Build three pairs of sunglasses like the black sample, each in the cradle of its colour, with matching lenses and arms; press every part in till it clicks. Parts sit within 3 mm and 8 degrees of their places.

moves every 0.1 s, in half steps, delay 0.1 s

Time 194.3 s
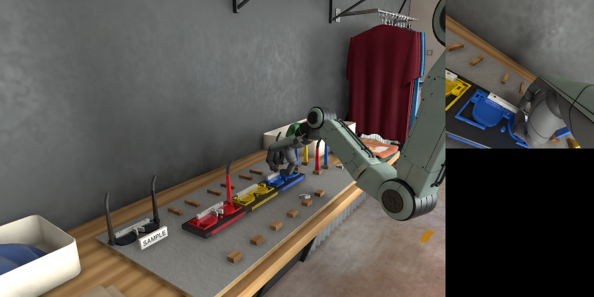C515 R547601528491599509434487574000t522544628i525566630m508554576r487552568e608586434

hold
R502520499
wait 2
R500512500
R500504500t502509497i502490495
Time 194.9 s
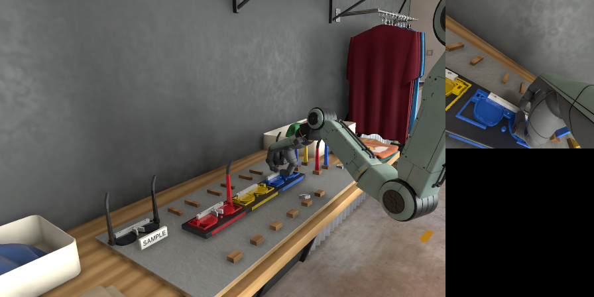C515 R547602528491599509434487574000t522544627i525566630m508554576r487552568e608586433

Rt501503499i501496498
R501504502t500500499i500501500
Rt500499500
Rt500498500i500501500
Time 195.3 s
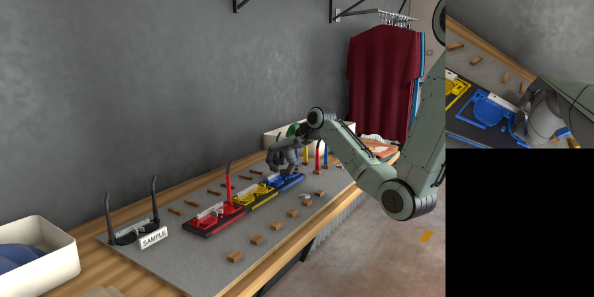C515 R547602528491599508434488574000t522543627i525567630m508554576r487552568e608586434

Ri500501500
Rt500496500i499503500
Rt500492502i499509500m500499504r500499503
Rt500491502i499507500m500499508r500499506
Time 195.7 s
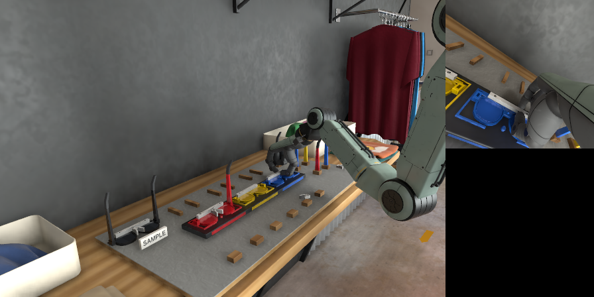C515 R547602528491599508434488574002t522540627i524569630m508554576r487552568e608586434

Rt500492502m500498509r500499506
R499500498m500500507r500499507
R501492497t501496501m499500505r500499506
R501480493t501497501r500498505
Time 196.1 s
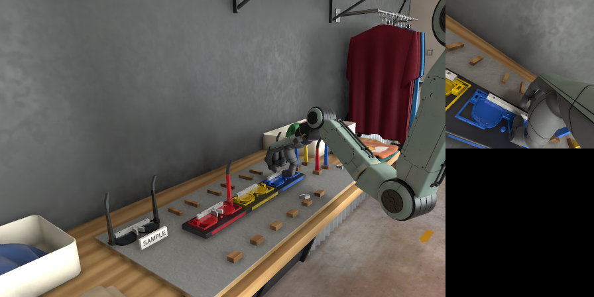C515 R547601528491599508434488574012t522533628i524575630m508552586r487550576e608586434

R508472473500504500500t500501500m500500502
R515470451497508499500t500504500
R522476433497510497500t500505500
R524480426496510495500t500504500
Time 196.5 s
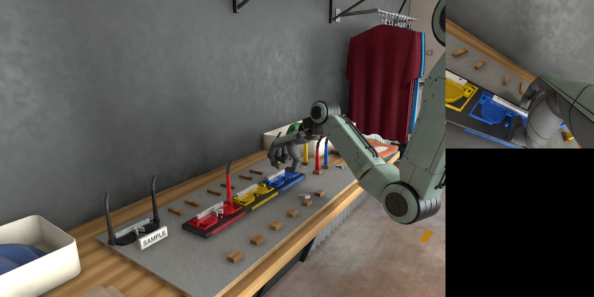C515 R550596521492599508437489577011t522534629i524576631m508552589r487548580e609586431

R518486439497510497500
R512492461497506497500
R506498483
hold
